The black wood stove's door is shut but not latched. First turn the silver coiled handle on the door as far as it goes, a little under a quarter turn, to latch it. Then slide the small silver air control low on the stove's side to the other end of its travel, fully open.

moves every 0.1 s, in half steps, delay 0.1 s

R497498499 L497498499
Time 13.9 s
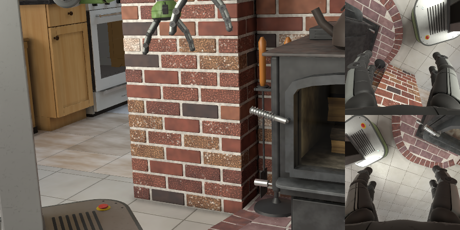C513 R512534624502600502599498488126t518426647i518574647m482574647r482426647e439499616 L489556701502600495400502504126t518574647i518426647m482426647r482574647e413509710

R497504499 L497504499
R498518501e500518500 L500518500e500518500
R498534501e500534500 L500534500e500534500
R500546500e500546500 L498546501e498542501
R500548500e500550500 L498548501e497546499
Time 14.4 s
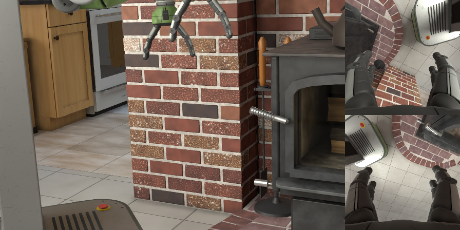C513 R512540624502600502599498488126t518426647i518574647m482574647r482426647e439503616 L489562701502600495400502504126t518574647i518426647m482426647r482574647e413513710

R497546499e500548500 L497546499e500546500
R497542499e497544499 L499542498e500544500
R497538499e500540500 L497538499e500542500
R497528499e500532500 L498528501e502538499
Re500516500 Le502522499
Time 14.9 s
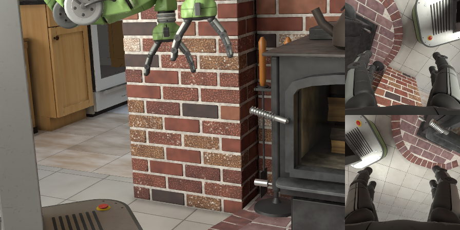C513 R512552624502600502599498488126t518426647i518574647m482574647r482426647e439516616 L489574701502600495400502504126t518574647i518426647m482426647r482574647e413525710

hold
hold
hold
hold
R507510503501498494500t500503500i500498500m500498500r500502500
R513524505499496488500t500508500i500492500m500492500r500508500e492524498
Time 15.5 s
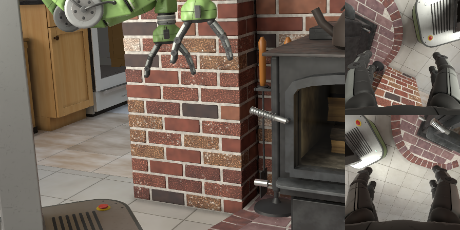C513 R512553623502600502599498488126t518426647i518574647m482574647r482426647e439518616 L489575701502600495400502504126t518574647i518426647m482426647r482574647e413528710

R524544508501494480500t500512500i500488500m500488500r500512500
R536560510503492472500t500511500i500489500m500489500r500511500
R542562513501492466500t500508500i500489500m500489500r500511500
R542560515503490464500t500506500i500489500m500489500r500511500
R540556516503490464500t500504500i500489500m500489500r500511500
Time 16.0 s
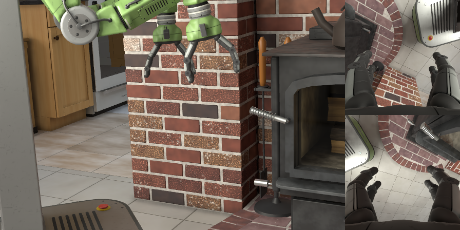C513 R520566626522598503597478494104t518440647i518560647m482560647r482440647e434529615 L489575701502600495400502504126t518574647i518426647m482426647r482574647e413528710

R538550518503490464500t500505500i500489500m500489500r500511500
R537546519503490464500t500507500i500489500m500489500r500511500
R534544518504490463500t500508500i500489500m500489500r500511500
R531542518503490462500t500509500i500489500m500489500r500511500
R527536518503490464500t500509500i500489500m500489500r500511500
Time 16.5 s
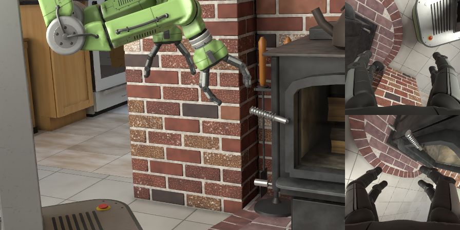C513 R533580631553584510584446502076t518451647i518542647m482542647r482458647e423534614 L489575701502600495400502504126t518574647i518426647m482426647r482574647e413528710

R517526515501494473500t500509500i500495500m500495500r500505500
R507512507500496486500t500508500i500495500m500495500r500505500
R501502502501498494500t500510500
Rt500504499i500490498m500490498r500510498
Rt500517496i500472492m500472492r500527492
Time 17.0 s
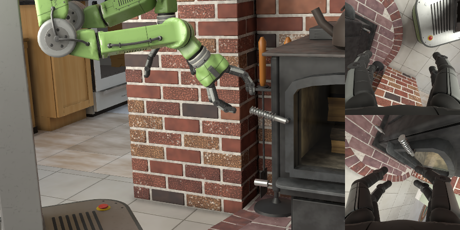C513 R537585634566574513574433505055t518462647i518534647m482534647r482466647e420535613 L489575701502600495400502504126t518574647i518426647m482426647r482574647e413528710

Rt500503500i500500499m500500499r500500499
Ri500507501m500507501r500493501
hold
hold
R497496499t500499500
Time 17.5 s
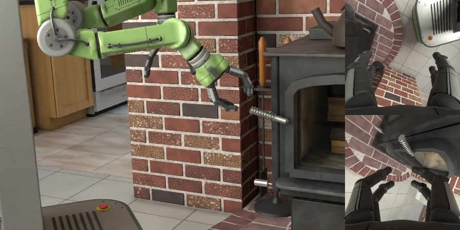C513 R537585634566574513574433505045t518469647i518530646m482530646r482470646e420535613 L489575701502600495400502504126t518574647i518426647m482426647r482574647e413528710

hold
hold
hold
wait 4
R511500505494498502500
R524500510487496506500
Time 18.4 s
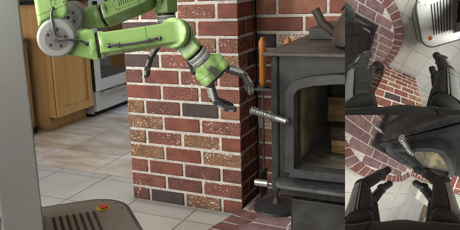C513 R538585634565575512575434507048t518468647i518532646m482532646r482468646e421535613 L489575701502600495400502504126t518574647i518426647m482426647r482574647e413528710

R531500513486494507500
R528502513486494507500
R516500509
R504498502
hold
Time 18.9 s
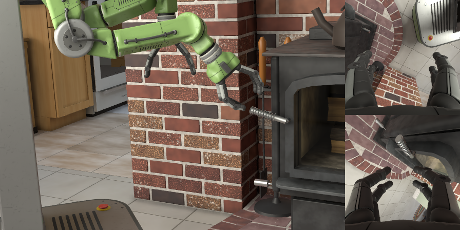C513 R543585637561579507577439515048t518468647i518532646m482532646r482468646e430536614 L490575701502600495400502504126t518574647i518426647m482426647r482574647e413528710

R497498499500500500500
hold
L499502498
L499504498
Re500508500 L498506501e500508500
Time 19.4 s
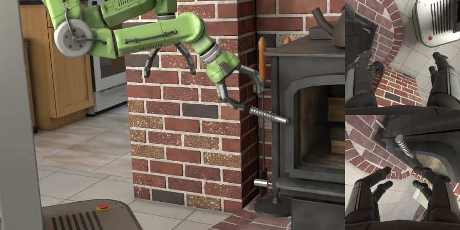C513 R543585637561579507577439515048t518468647i518532646m482532646r482468646e430536614 L489575701502600495400502504126t518574647i518426647m482426647r482574647e413528710

L498508501e500512500
Re500514500 L497510499e500514500
Re500514500 L499514498e500516500
Re503518501 L497518499e500518500
Re503520501 L498520501e500522500
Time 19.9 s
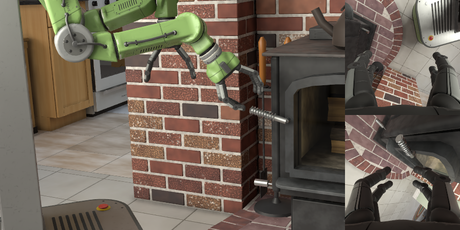C513 R543585636561579507577439515048t518468647i518532646m482532646r482468646e430539614 L489579701502600495400502504126t518574647i518426647m482426647r482574647e413531710

R500496500e503522501 L498522501e500524500
Re503524501 L500524500e500526500
Re503526501 L499528498e500528500
Re504528502 L499530498e500532500
Re506530501 L497532499e500534500
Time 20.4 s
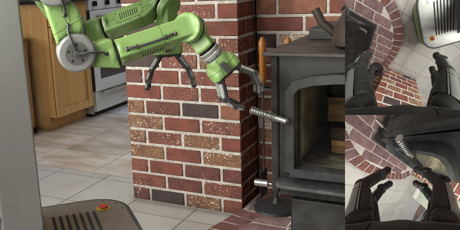C513 R543585636561579507577439516048t518468647i518532646m482532646r482468646e431545614 L489586701502600495400502504126t518574647i518426647m482426647r482574647e413538710

Re506530501 L498534501e498534501
Re506528501 L498534501e498532501
Re507526503 L499536498e498532501
Re507526503 L499534498e498532501
Re508526502 L500530500e500530500
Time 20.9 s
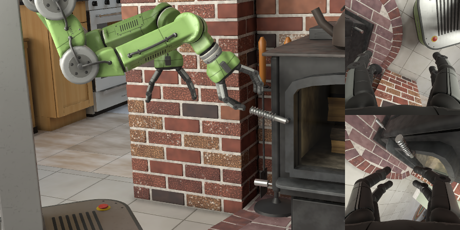C513 R543585637561579507577439515048t518468647i518532646m482532646r482468646e432554615 L489597701501600495400502504126t518574647i518426647m482426647r482574647e413549710

Re508526502 L498528501e500528500
Re509526503 L498526501e500528500
Re509526503 L497526499e500530500
Re511524502 L499526498e500530500
Re511522502 L500524500e500526500
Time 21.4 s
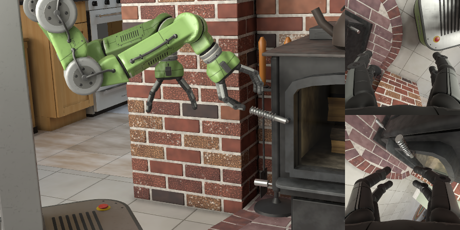C513 R543585636561579507577439516048t518468647i518532646m482532646r482468646e434561615 L489605701502600495400502504126t518574647i518426647m482426647r482574647e413557710

Re509522503 L498524501e500524500
Re509520503 L497524499e500524500
Re509518503 L497522499e500522500
Re508518502 L500520500e500520500
Re508516502 L500520500e500520500
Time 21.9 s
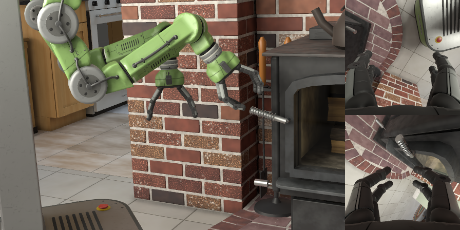C513 R543585637561579507577439515048t518468647i518532646m482532646r482468646e437567616 L489611701502600495400502504126t518574647i518426647m482426647r482574647e413563710

Re508516502 L498516501e500518500
Re508514502 L498516501e500518500
Re508514502 L497518499e500518500
Re508514502 L499516498e500516500
Re508512502 L500514500e503516501
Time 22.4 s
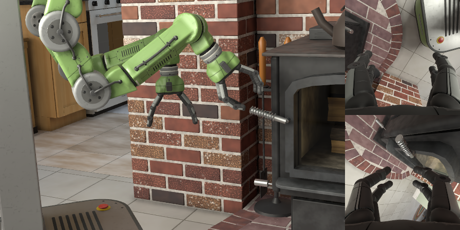C513 R543585637561579507577439515048t518468647i518532646m482532646r482468646e438570616 L489615701501600495400502504126t518574647i518426647m482426647r482574647e413567710

Re507510503 L500512500e503514501
Re506510501 L500512500e500512500
Re506508501 L500510500e500512500
Re506508501 L498510501e500512500
Re506508501 L498510501e500510500
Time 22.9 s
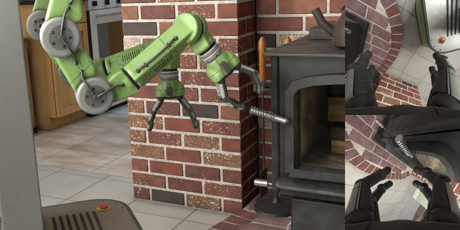C513 R543585637561579507577439515048t518468647i518532646m482532646r482468646e440573617 L489619701502600495400502504126t518574647i518426647m482426647r482574647e413571710

Re506508501 L497508499e500508500
Re506506501 L499508498e500508500
Re506506501 L500508500e500508500
Re506506501 L500506500e500508500
Re504506502 L498506501e500508500
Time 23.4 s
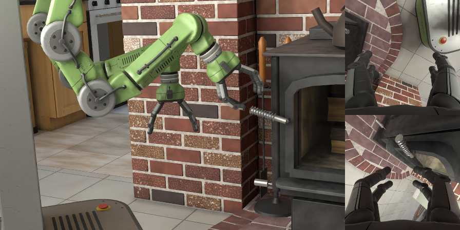C513 R543585636561579507577439515048t518468647i518532646m482532646r482468646e441575617 L489621701502600495400502504126t518574647i518426647m482426647r482574647e413573710

Re503504501 L497508499e500508500
Re503504501 L499506498e500506500
Re503504501 L500504500e503506501
Re503504501 L498504501e500506500
Re503504501 L498504501e500504500
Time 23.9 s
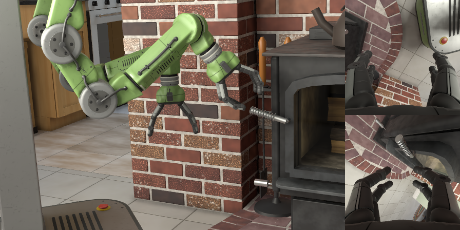C513 R543585636561579507577439516048t518468647i518532646m482532646r482468646e442576617 L489623701502600495400502504126t518574647i518426647m482426647r482574647e413575710

Re503504501 L499504498e500504500
Re503504501 L499504498e500504500
Re508512502 L500504500e502512499
Re511516502 L498512501e502520499
Re511516502 L498518501e500522500
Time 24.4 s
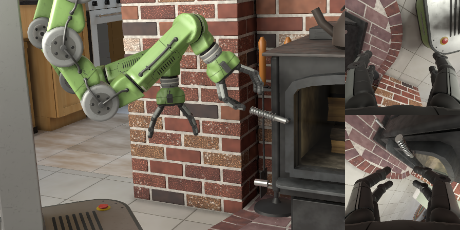C513 R543585636561579507577439515048t518468647i518532646m482532646r482468646e443579617 L489625701502600495400502504126t518574647i518426647m482426647r482574647e413578710

L500518500e500520500
L500516500e500518500
L497514499e500516500
L497514499e500516500
L500514500e500514500
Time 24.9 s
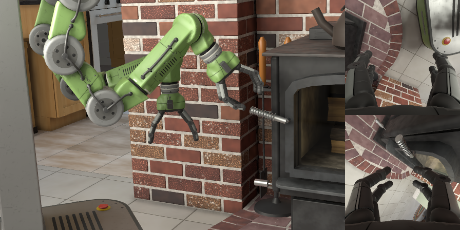C513 R543585636561579507577439515048t518468647i518532646m482532646r482468646e445582618 L489630701502600495400502504126t518574647i518426647m482426647r482574647e413582710

L500510500e500512500
L500510500e500510500
Le500508500
L500506500
hold
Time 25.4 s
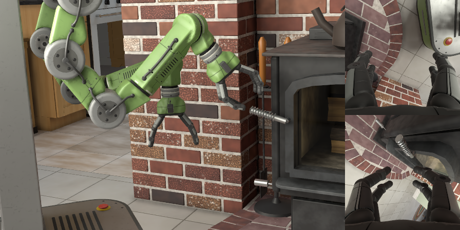C513 R543585637561579507577439515048t518468647i518532646m482532646r482468646e447584618 L489632701502600495400502504126t518574647i518426647m482426647r482574647e413585710

L497502499
L497500499
hold
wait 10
R498508501e500510500 L500510500e500510500
R498524501e500526500 L500524500e500526500
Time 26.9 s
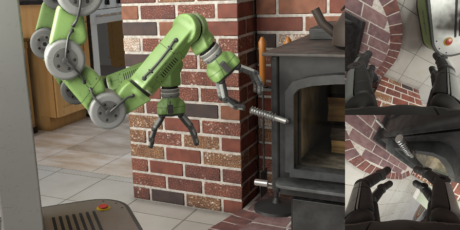C513 R543585636561579507577439515048t518468647i518532646m482532646r482468646e447584618 L489633701502600495400502504126t518574647i518426647m482426647r482574647e413586710

R499538498e500538500 L498538501e500538500
R499548498e497544499 L498548501e498544501
R498554501e494546499 L499554498e498546501
R498550501e497546499 L499548498e500546500
R499544498e500546500 L500542500e500544500
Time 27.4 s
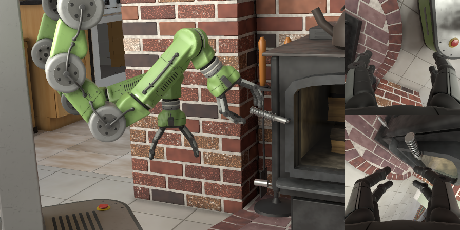C513 R543596637561579507577439515048t518468647i518532646m482532646r482468646e446594618 L489644701501600495400502504126t518574647i518426647m482426647r482574647e413596710

R499540498e503544501 L500542500e500544500
R498540501e501544502 L498542501e500544500
R498540501e500544500 L498540501e500544500
R498538501e503542501 L500538500e500544500
R500528500e508538502 L500528500e503540501
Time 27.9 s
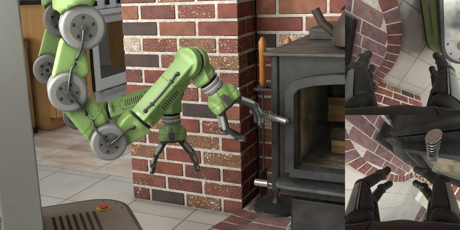C513 R543610637561579507577439515048t518468647i518532646m482532646r482468646e446608618 L489657701502600495400502504126t518574647i518426647m482426647r482574647e413610710

R500514500e506522501 L500514500e503524501
hold
hold
hold
hold
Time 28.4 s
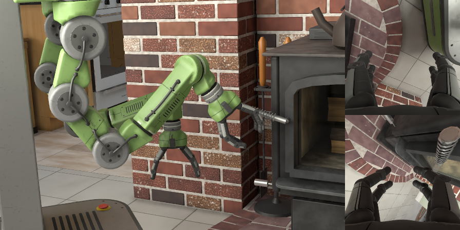C513 R543612637561579507577439516048t518468647i518532646m482532646r482468646e447611618 L489660701502600495400502504126t518574647i518426647m482426647r482574647e413613710

R498496501501500494500
R498488501502498489500
R498478504505494482500
R499470506508494473500
R496462508509494467500
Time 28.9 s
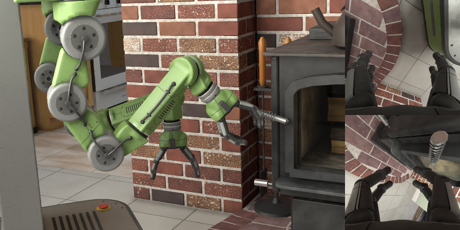C513 R544609637569572511570430516048t518468647i518532646m482532646r482468646e444612617 L489660701502600495400502504126t518574647i518426647m482426647r482574647e413613710

R494458509509492467500
R492456510509492467500
R490456509509492470500
R490460514507494471500
R495468513507494474500
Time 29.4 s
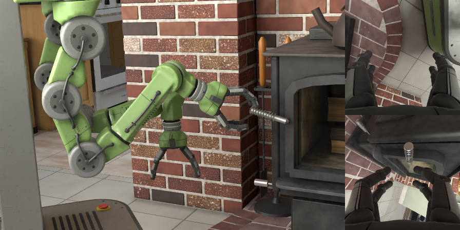C513 R542596641587545521543411513048t518468647i518532646m482532646r482468646e429615614 L489660701502600495400502504126t518574647i518426647m482426647r482574647e413613710

R499480513507496481500
R501492509505498489500
R501498504501498494500
hold
hold
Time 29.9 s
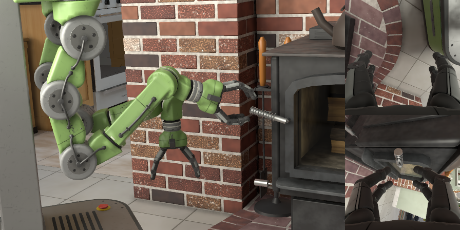C513 R543593643590536525534407511048t518468647i518532646m482532646r482468646e426616613 L489660701502600495400502504126t518574647i518426647m482426647r482574647e413613710

hold
R507508510
R516516520
R524520525
R526518528t500503500i500498501m500498501r500502501
R526516528t500509500i500492501m500492501r500508501
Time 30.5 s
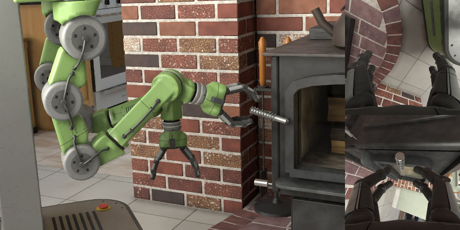C513 R547597647590536525534407511048t518468647i518532646m482532646r482468646e430617614 L489660701502600495400502504126t518574647i518426647m482426647r482574647e413613710

R524514525t500512500i500488500m500488500r500512500
R518510519t500512500i500487500m500487500r500513500
R511506512t500508500
R506502506t500510496i500486495m500486495r500514495
R501500502t500502500i500498500m500498500r500502500
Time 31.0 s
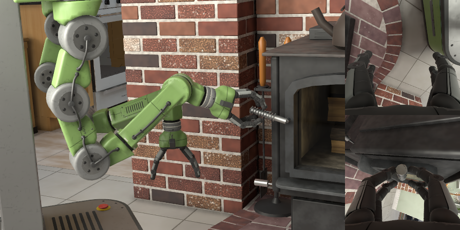C513 R552600652590536525534407511020t518483647i518518647m482518647r482482647e434617615 L489660701502600495400502504126t518574647i518426647m482426647r482574647e413613710

Rt500505499i500493498m500493498r500507498
Rt500516493i500478490m500479490r500521490
Rt500528484i500462476m500462476r500538476
Rt500529483i500462474m500466476r500534476
R499494498503500505500t500530481i500460471m500467476r500533476
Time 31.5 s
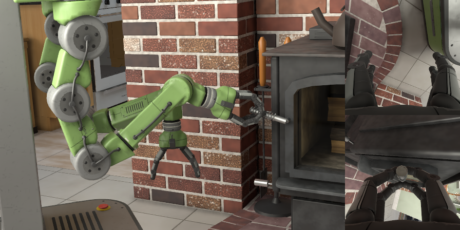C513 R552600653590536525534407511007t519488645i518511645m482505642r482495642e434617615 L489660701502600495400502504126t518574647i518426647m482426647r482574647e413613710

R499486496508500509500m500466475r500533475
R503478493516500516500t499528482i500463471m500464473r500536474
R503472491521500524500i500462471
R508470490525502529500
R510470491526502531500
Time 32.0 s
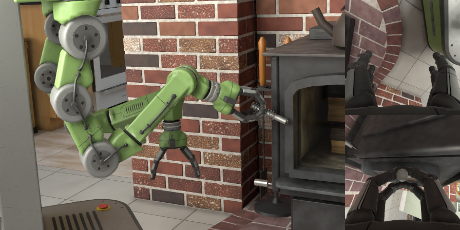C513 R554596652585545527548412499000t519494643i518506643m482505641r482496641e445615618 L489660701502600495400502504126t518574647i518426647m482426647r482574647e413613710

R512470489526500531500
R514472488526500531500
R515474487526502531500t499528481i500462469m500463472r500536473
R517474486524504532500
R520476484523504530500
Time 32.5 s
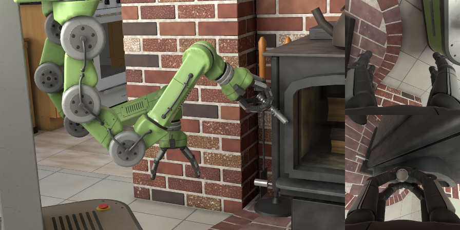C513 R557591650572560535568429481000t519494643i518505643m482505642r482496641e460610619 L489660701502600495400502504126t518574647i518426647m482426647r482574647e413613710

R523478484525502529500
R523480484525504529500
R525482483526506531500
R527484475523506530500
R527488472523506530500 L499498498
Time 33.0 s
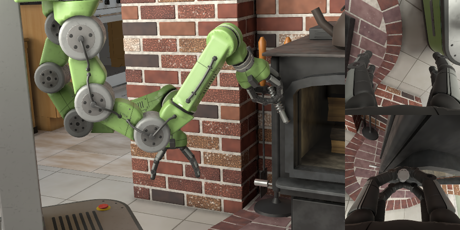C513 R563587647555571545583457465000t519495643i518506644m482505642r482496641e477600617 L489660701502600495400502504126t518574647i518426647m482426647r482574647e413613710

R527490475523506530500
R528494477522506529500
R528496477521508527500
R524498479517506522500i500460467m500462472
R517498482512506514500 L499500498
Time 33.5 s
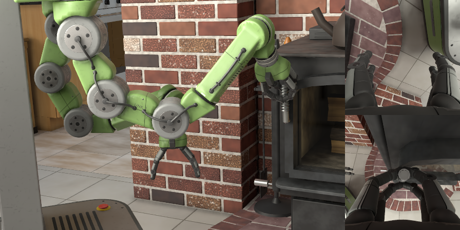C513 R570585643536575555589490455000t519495643i518505644m482505642r482496641e491590612 L489660701502600495400502504126t518574647i518426647m482426647r482574647e413613710

R517500482507506507500 L499500498
R515500483505504504500
hold
R510500483
hold
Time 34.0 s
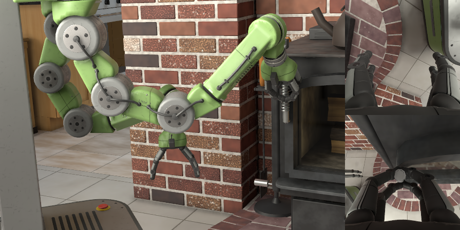C513 R571585643530576558589501454000t519490644i518500643m482505642r482496641e494587611 L489660701502600495400502504126t518574647i518426647m482426647r482574647e413613710

Ri500467470m500463471 Lt500497500i500503500m500503500r500497500
R507500486t499521488i500479482m500474483r500524485 L502500499503504501500t500492500i500509500m500509500r500491500
R504500488t499497499i500507498m500502499r500496501 L506500501506512501500t500488500i500512500m500512500r500488500
R501500490t499480502i500529503m500524504r500475505 L513500501508522502500t500489500i500511500m500511500r500489500
R494500492t499477502i500533503m500526504r500472505 L518498502511530502500t500492500i500511500m500511500r500489500
R489500498t500479501i500530504 L521498503513534501500t500494500i500511500m500511500r500489500
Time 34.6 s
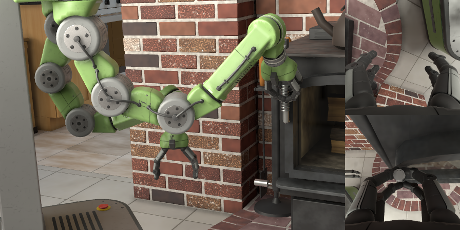C513 R571585642531575558588500453007t519484645i518507643m482509643r482492642e493587611 L491661701501600498401501514109t518563647i518438647m482438647r482562647e415613710

R489498502t500489500i500513501 L522498504513534501500t500495500i500511500m500511500r500489500
R491496501t500499500i500503500 L522498504513534501500t500495500i500511500m500511500r500489500
R491492494t500503500 L524498503513534501500t500493500i500511500m500511500r500489500
R486488483 L527498501514534503500t500492500i500511500m500511500r500489500
R482484469t500502500 L531496499514534503500t500491500i500512500m500512500r500488500
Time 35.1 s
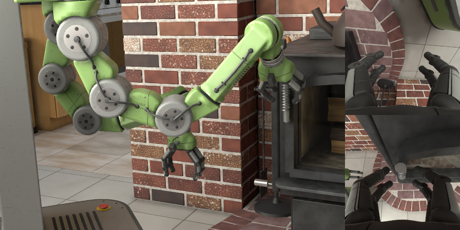C513 R569585641532575559588500452051t518466646i518533646m482531647r482468646e492589610 L497661703500599510411495544084t518554647i518453647m482453647r482547647e422611708

R478478457 L529496497513534501500t500491500i500511500m500511500r500489500
R474472450 L531494496513534501500t500491500i500505500m500505500r500495500
R471472450 L533494495513532501500t500492500i500505500m500505500r500495500
R471474450 L533494495513532501500t500490500
R473474453 L533494495513534501500t500492499i500515497m500515497r500485497
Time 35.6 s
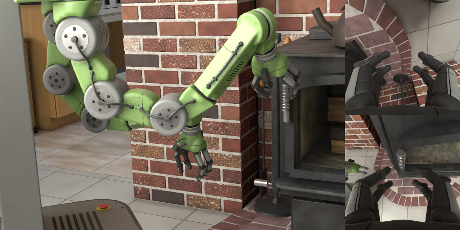C513 R562578628532574559588500452049t518468646i518533646m482532647r482468646e488585603 L507660702503597524431485571057t518539647i518466647m482466647r482534647e431608705

R476476461 L536492493513534501500t500499500i500501500m500501500r500499500
R482484473 L537492490513534501500t500497499i500503499m500503499r500497499
R490490485 L535492488511534502500t500499500i500494501m500494501r500506501
R496496493 L537492487513534501500
L538492484513534501500
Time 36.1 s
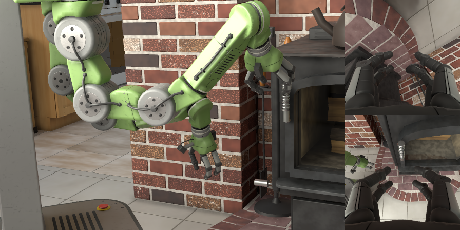C513 R558574620532574559588500452049t518468646i518533646m482532647r482468646e483578600 L517658700510594533458474587046t518532646i518471646m482471646r482529646e438606701

R498498501 L538492482513534501500
L540490480513534501500
L539490476513534501500
L538490474511534502500
L540490473511534502500
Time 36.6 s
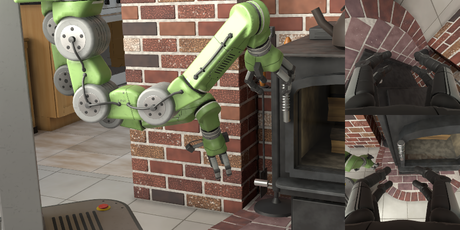C513 R558574620532574559588500452049t518468646i518533646m482532647r482468646e483578600 L529656694520589540488462592048t518532646i518468647m482468647r482532647e445603696

L539490472513534501500
L539490469513534501500
L539488464513534501500
L538490463511534502500
L536490464510534501500
